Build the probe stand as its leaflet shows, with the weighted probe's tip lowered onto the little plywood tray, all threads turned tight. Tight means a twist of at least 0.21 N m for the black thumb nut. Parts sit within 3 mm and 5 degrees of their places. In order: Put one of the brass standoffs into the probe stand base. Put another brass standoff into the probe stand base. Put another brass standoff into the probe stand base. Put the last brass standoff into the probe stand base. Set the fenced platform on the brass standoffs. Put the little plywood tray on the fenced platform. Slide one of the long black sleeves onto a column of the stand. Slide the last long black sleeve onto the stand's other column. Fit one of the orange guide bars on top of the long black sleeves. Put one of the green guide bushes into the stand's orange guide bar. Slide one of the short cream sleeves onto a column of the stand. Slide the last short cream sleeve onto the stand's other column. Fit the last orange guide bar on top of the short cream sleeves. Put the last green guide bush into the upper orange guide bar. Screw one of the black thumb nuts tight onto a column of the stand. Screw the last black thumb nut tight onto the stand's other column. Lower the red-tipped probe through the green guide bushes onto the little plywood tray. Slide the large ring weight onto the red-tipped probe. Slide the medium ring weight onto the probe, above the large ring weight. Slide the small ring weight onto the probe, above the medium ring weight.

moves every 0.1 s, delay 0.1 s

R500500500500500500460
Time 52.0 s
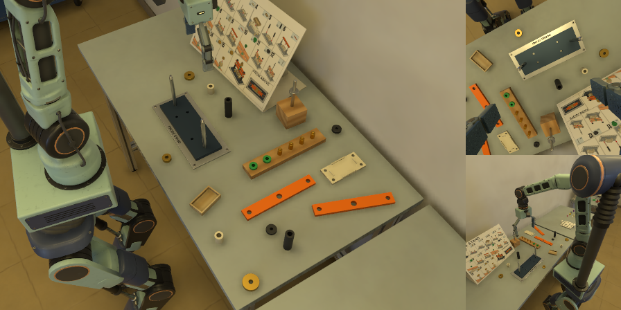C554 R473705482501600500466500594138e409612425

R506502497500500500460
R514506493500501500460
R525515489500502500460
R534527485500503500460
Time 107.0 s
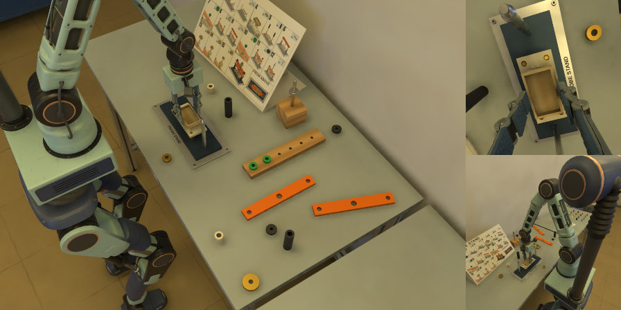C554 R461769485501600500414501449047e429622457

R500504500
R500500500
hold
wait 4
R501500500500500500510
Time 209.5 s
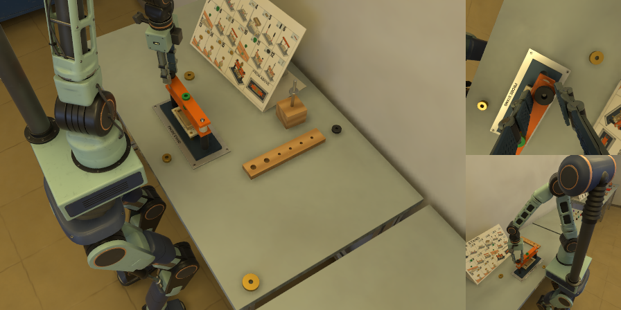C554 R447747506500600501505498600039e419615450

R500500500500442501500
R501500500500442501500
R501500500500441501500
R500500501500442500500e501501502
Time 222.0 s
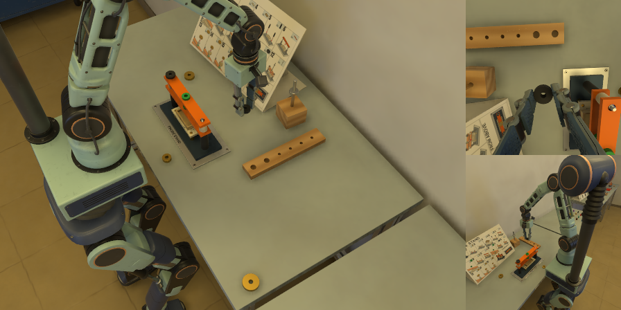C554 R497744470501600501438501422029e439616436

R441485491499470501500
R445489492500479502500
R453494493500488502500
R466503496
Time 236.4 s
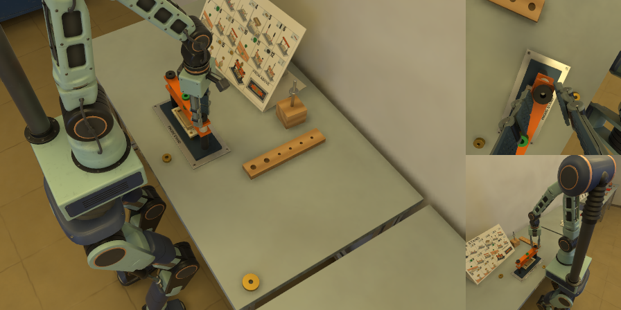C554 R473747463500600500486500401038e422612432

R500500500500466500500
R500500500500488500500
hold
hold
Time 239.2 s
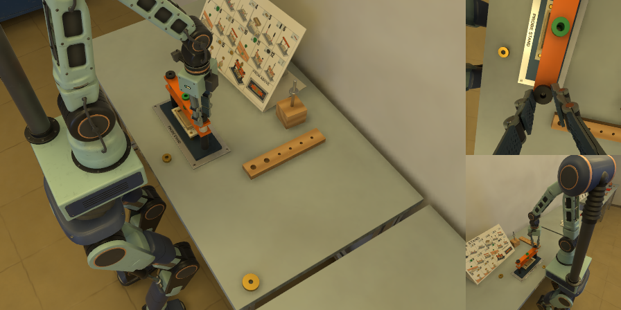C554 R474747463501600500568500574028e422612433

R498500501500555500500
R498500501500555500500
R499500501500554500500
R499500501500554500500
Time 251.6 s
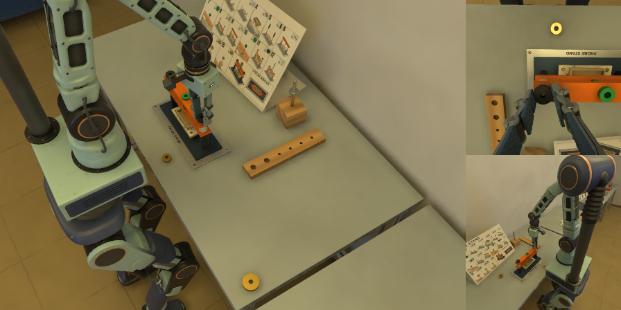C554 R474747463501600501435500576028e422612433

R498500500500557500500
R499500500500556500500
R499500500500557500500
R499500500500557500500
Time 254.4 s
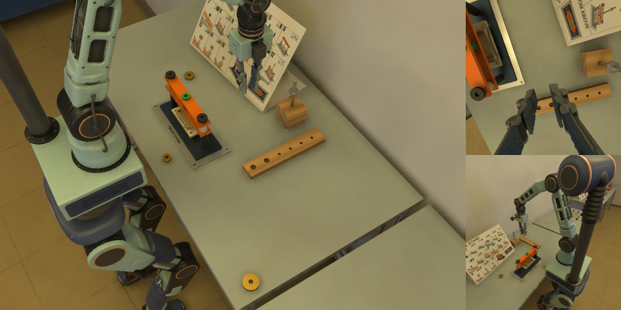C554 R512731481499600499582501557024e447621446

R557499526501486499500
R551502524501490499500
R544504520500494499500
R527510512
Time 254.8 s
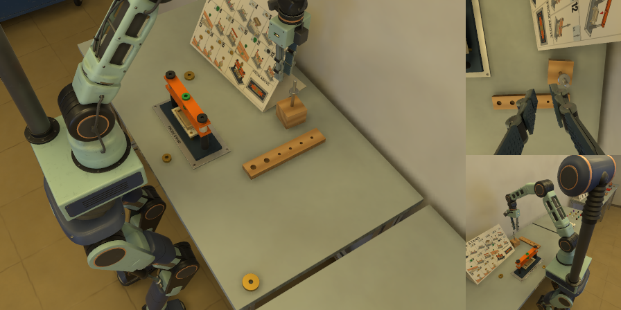C554 R535731492498600499570501571024e465634454

R512515506
R504511502501500498500
hold
hold
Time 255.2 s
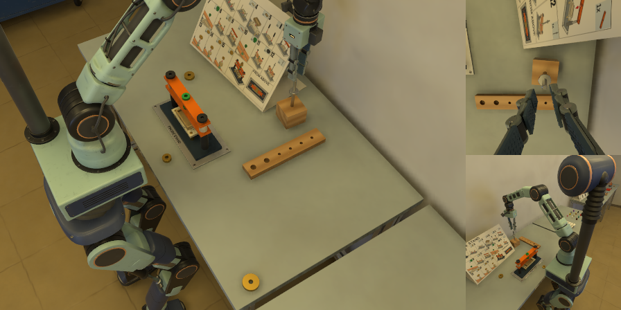C554 R541736494499600499570501572024e468637456

hold
R499511501
R500522502
R500525501
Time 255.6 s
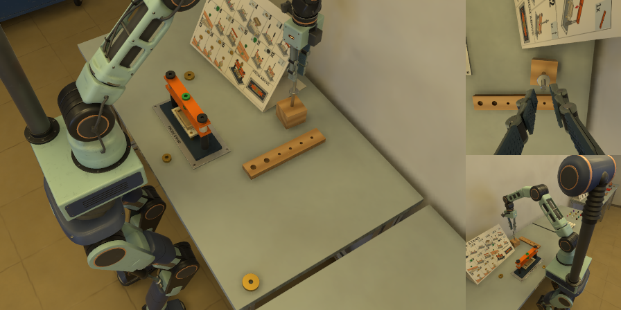C554 R540739495500600500570500572024e469639456

R500522500
R499513500
hold
R500500500
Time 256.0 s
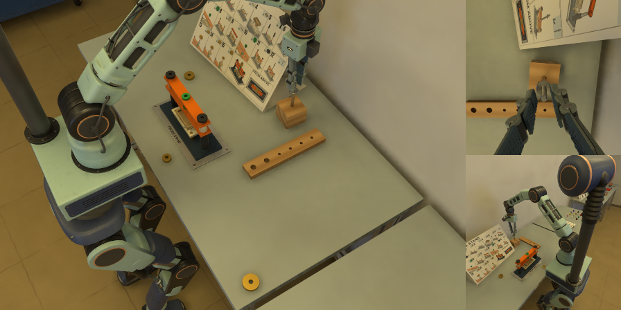C554 R541746495500600500570500572024e470640457

R500500500500500500476
hold
hold
hold
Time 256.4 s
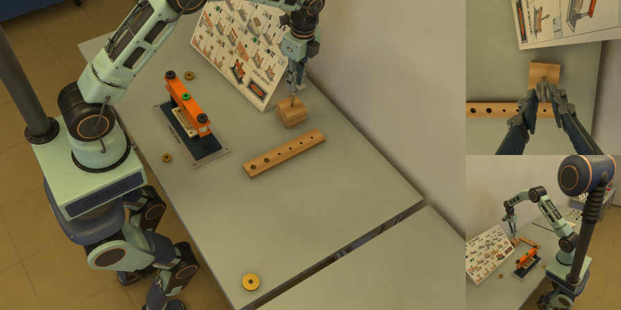C554 R540746495500600500570500572011e470640457

hold
hold
hold
hold
R500487500
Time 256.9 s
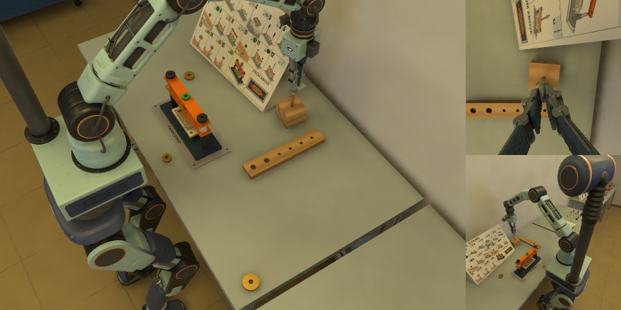C554 R540746495500600500570500572009e470640457

R500474500
R499461500
R496458499
R482468496500499500500
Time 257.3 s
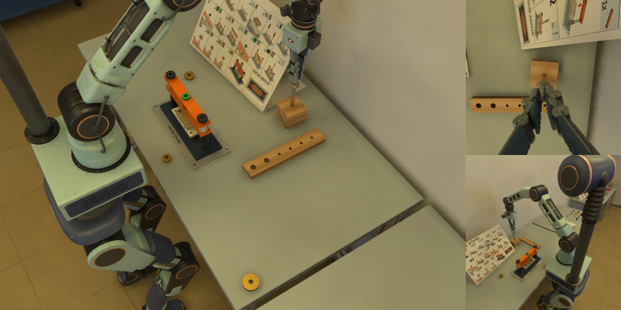C554 R540734495500600500570500572009e466636455

R466484493500498500500
R456496491500497500500
R454503490500497501500
R467511493
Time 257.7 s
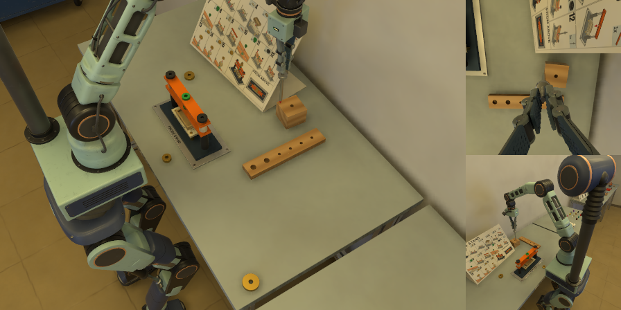C554 R525728491501600500567499574009e452625450

R484515497499499501500
R496512500
hold
R500499499
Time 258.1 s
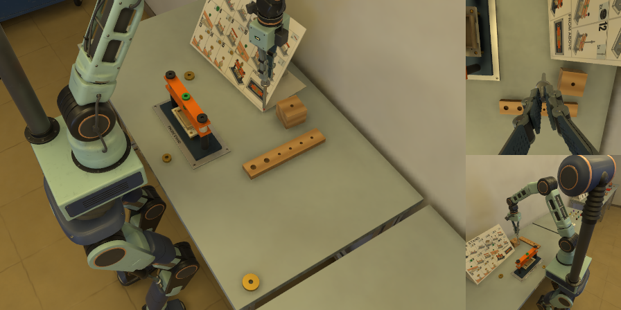C554 R519733490500600499566500575009e451624450

hold
B499500500
R500500500 B491500500
B476500500
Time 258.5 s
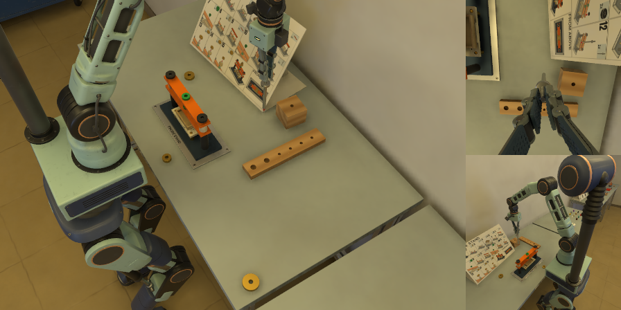C554 R518733490500600500566500575009e451624450

B461500500
B451499500
B450499500
B458499500
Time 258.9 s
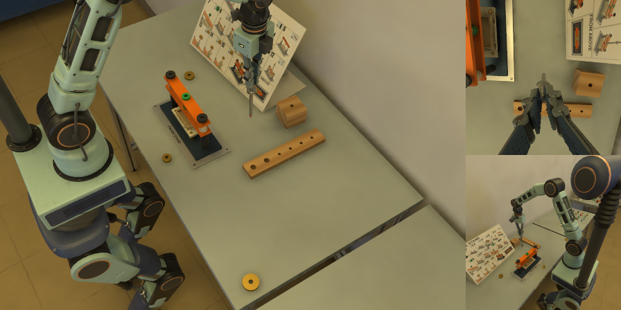C554 R503733481500600500566500575009e434624439

B470500500
B487500500
hold
hold
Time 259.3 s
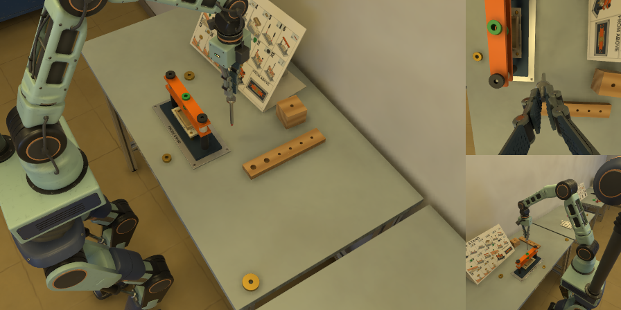C554 R494733475501600500566500575009e427624435

hold
hold
hold
hold
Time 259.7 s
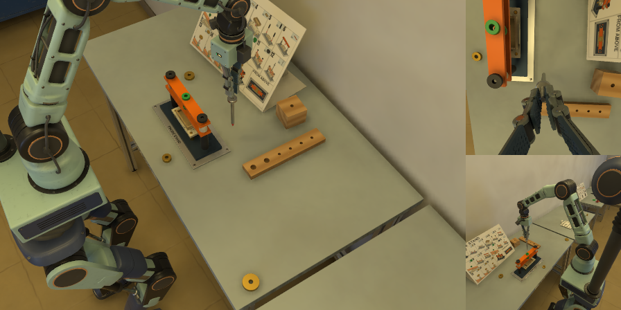C554 R495733475500600500566500575009e427624435

R495491501
R488481503
R477471507500499500500
R467466510
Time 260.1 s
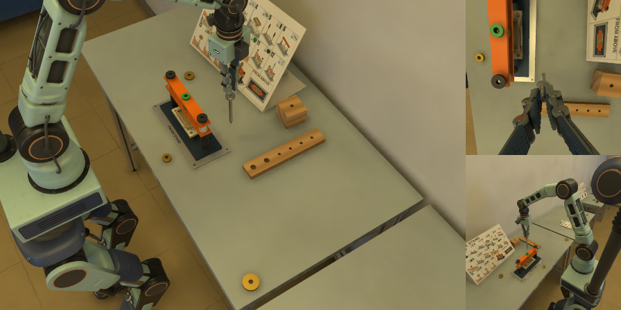C554 R491728476500600500566500575009e422621433

R460462512500498500500
R457464512
R456468512500498501500
R458475512
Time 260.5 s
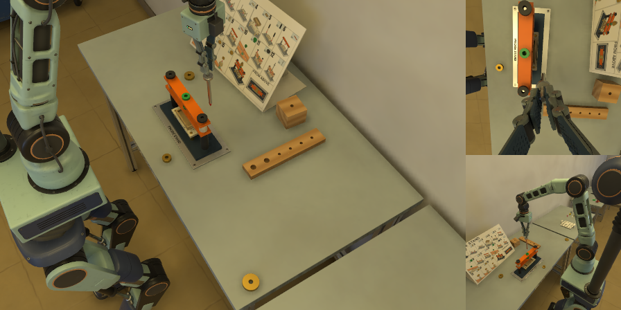C554 R476714480501600500564499576009e410616429

R467485509
R477495507
R489500503
R497501501
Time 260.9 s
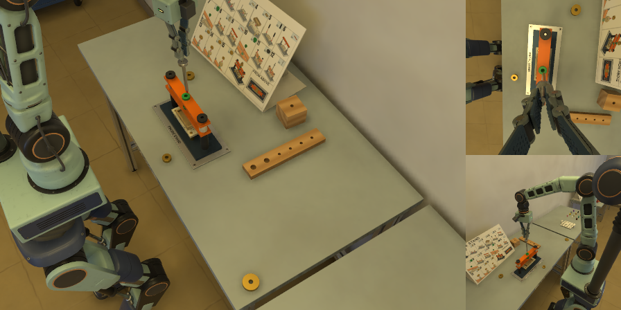C554 R460707485500600500564500577009e401613424

hold
hold
hold
hold
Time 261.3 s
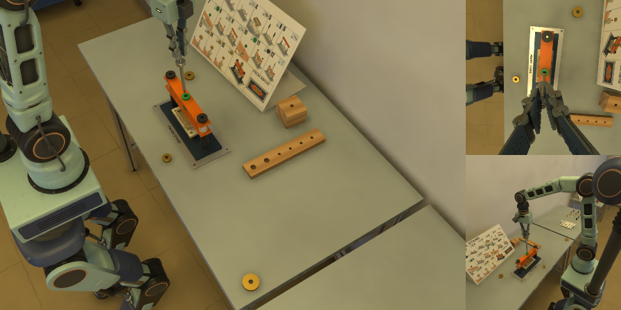C554 R460707485500600500564500577009e401613425

hold
R500499501
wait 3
R501506499
R502511499499500500500
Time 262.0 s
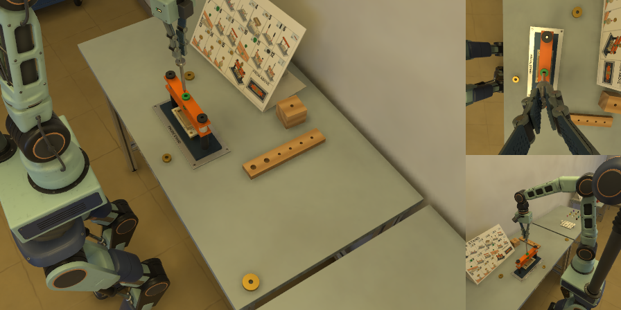C554 R460707485500600500563500577009e401613425

R502513499
R501512500
R500515500
R499520500
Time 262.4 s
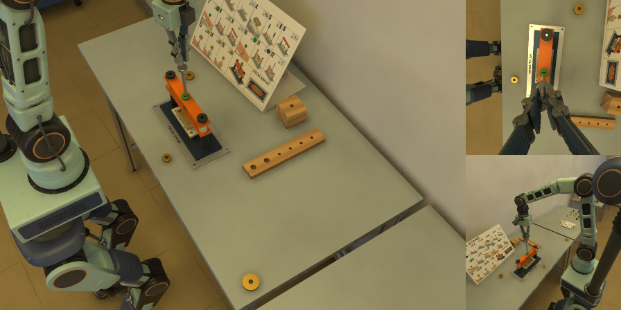C554 R461713485500600499564501577009e403614426

R499529499
R500534500
R500535500
R500532499
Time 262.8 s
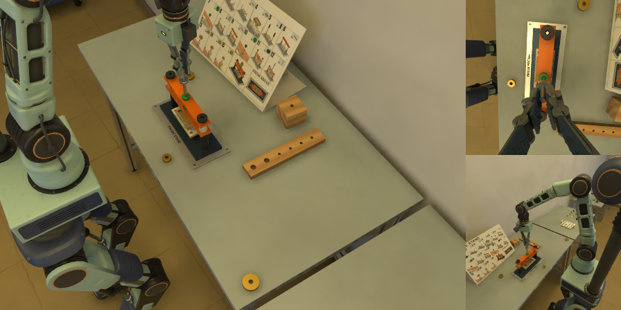C554 R461728485500600499563501577009e408616430

R500524499
R500513500
R500505500
hold
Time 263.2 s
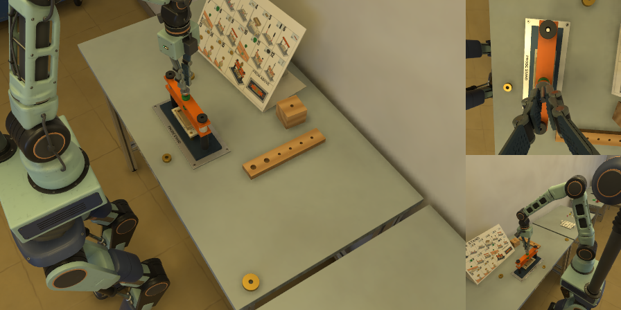C554 R461735485500600499563501577009e410617433

hold
R500501500500500500515
hold
hold
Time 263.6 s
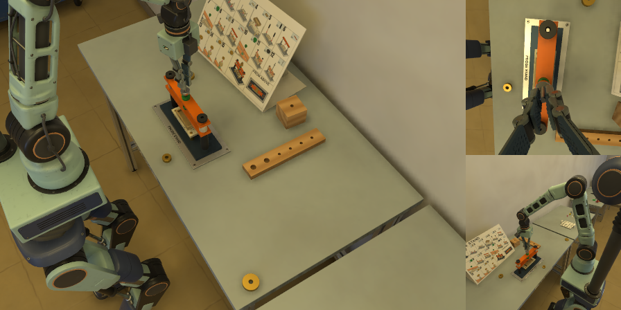C554 R461735485500600499563501577015e410617433

R500500500
hold
hold
R500493500
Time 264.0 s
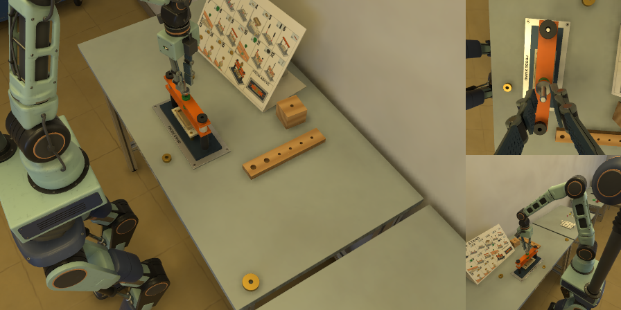C554 R461735485500600499563501577024e410617433

R500482500
R501476496
R504476490500499500500
R509485477500498500534
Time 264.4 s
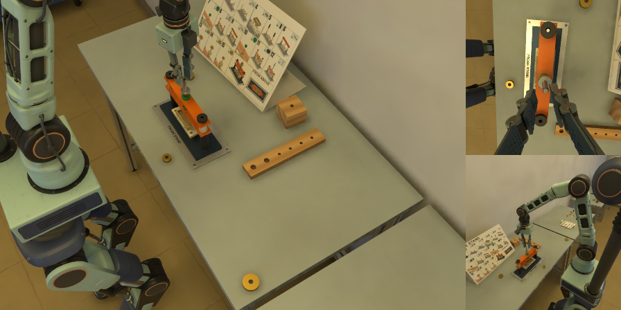C554 R461728483500600499563500577024e408616430

R514498460500496500500
R518508447500495501500
R520513442500494500500
R520516441500493500500
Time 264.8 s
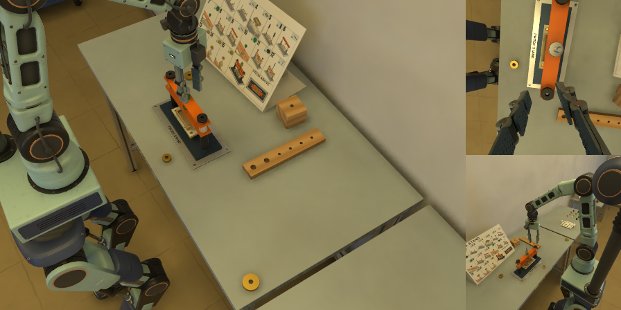C554 R469728462500600500557500582057e405614423

R520517441500492500500
R520517442499492500500
R520517441499491500500
R520518441499491500500
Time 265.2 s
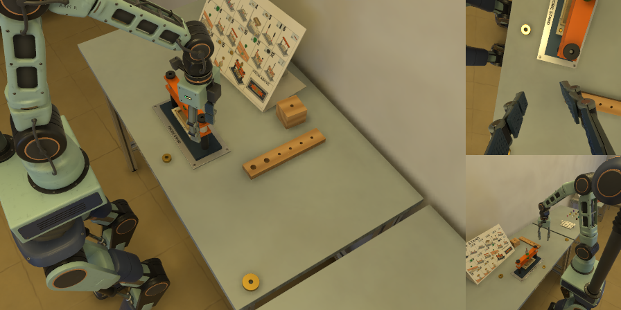C554 R478736436499600500546500589058e409614419

R520520442500491499500
R520521444500491499500
R520521442499491499500
R520522443499492499500
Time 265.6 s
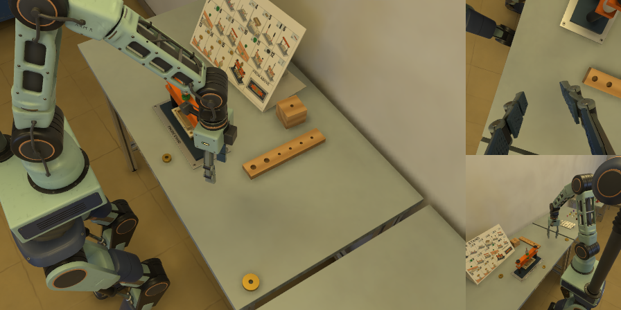C554 R487745411500600501534500594058e421618415

R519523444499492500500
R519525444499493500500
R520526445500493499500
R519526446500494499500
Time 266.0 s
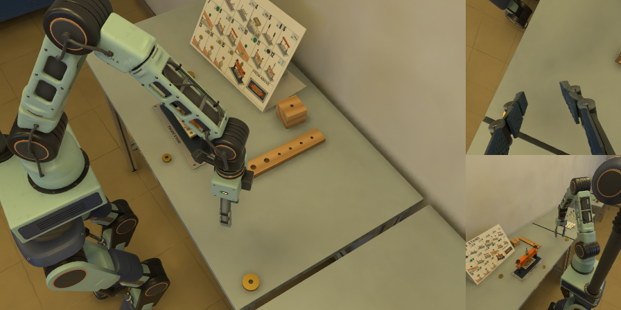C554 R496756386499600501523500597058e435626406

R519528445499495499500
R519528447499496499500e526527467
R517527451
R513526463
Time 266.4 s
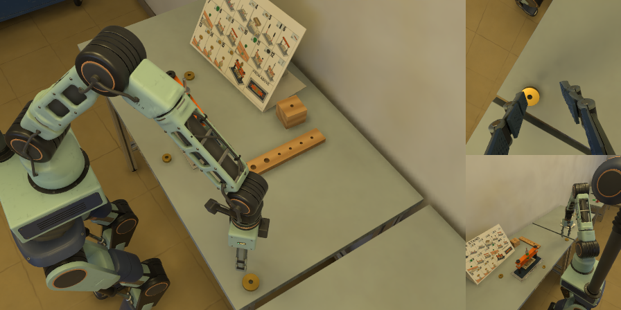C554 R504768363499600501518500598058e448638392

R508524480
R504517494
hold
hold
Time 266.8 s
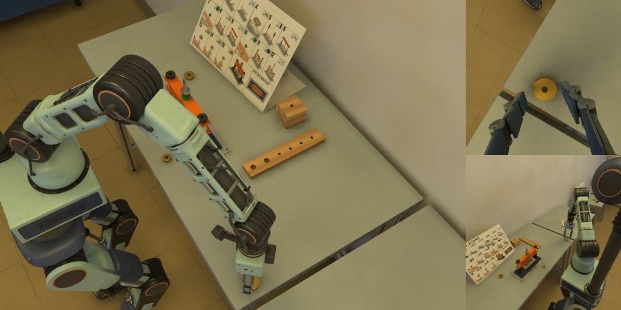C554 R506775357500600500518500598058e452644387

hold
hold
R501508501
R502515501
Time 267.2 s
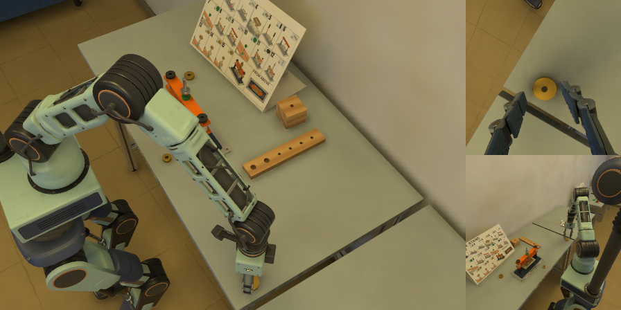C554 R506776357500600500518500598058e452644387

R503517501
R502515500
R500509500
hold
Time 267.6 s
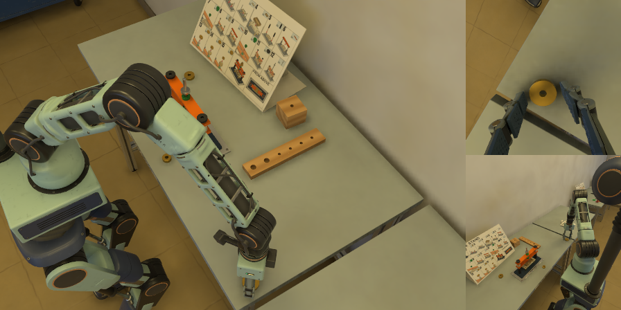C554 R507783358500600500518500598058e455648386

hold
R500500500500500500476
hold
hold
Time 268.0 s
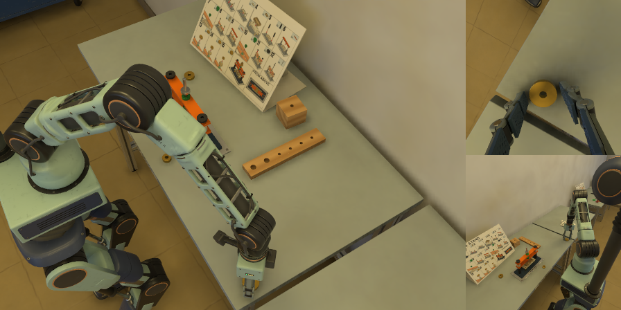C554 R507783358500600500518500598045e455648386

hold
hold
hold
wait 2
R499490503
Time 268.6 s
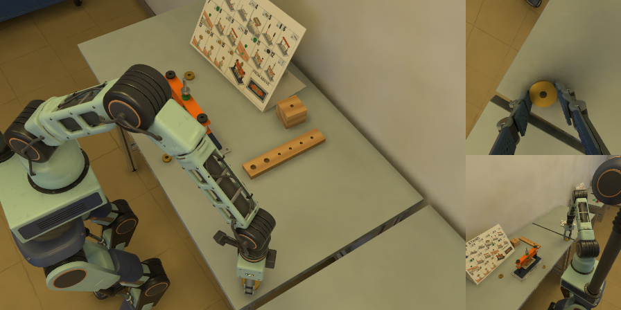C554 R507783358500600500518500598042e455648386

R497480510500499500500
R493472525500497500500
R488470540500495500500
R486469548500494500500
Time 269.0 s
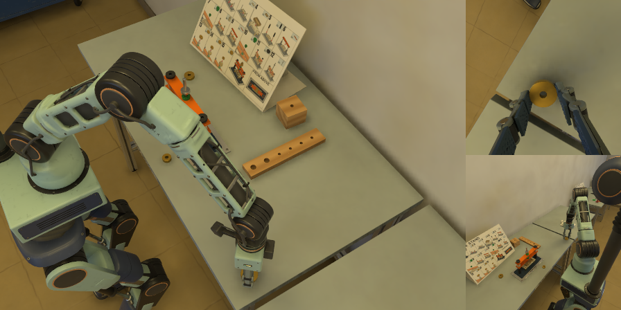C554 R504774365501600500515500599042e448638393

R485470550500493501500
R485470552501491501500
R484470554501490501500
R483471553500490501500
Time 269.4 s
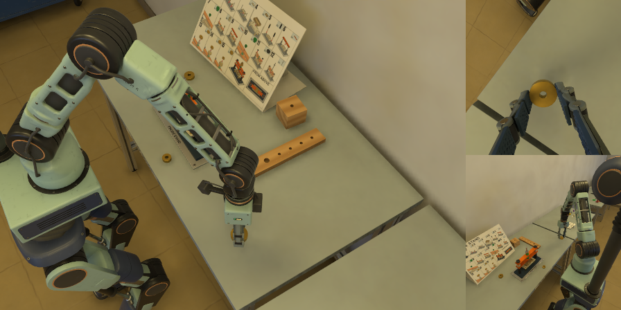C554 R498760388501600500503500600042e436626405

R484472553500490501500
R484473554501489501500
R484473554501488501500
R484475554500488501500
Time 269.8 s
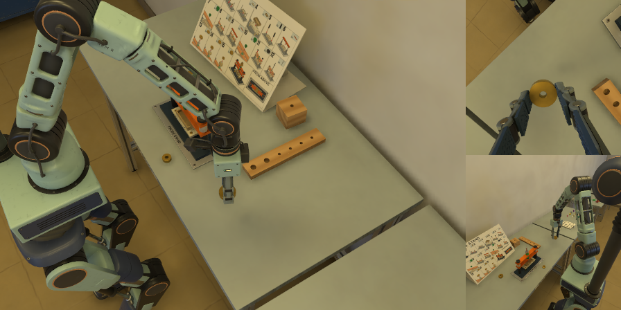C554 R491750408501600500489500599042e426620412

R484476554500489501500
R484477555501489500500
R484477556501488500500
R483478556501489501500
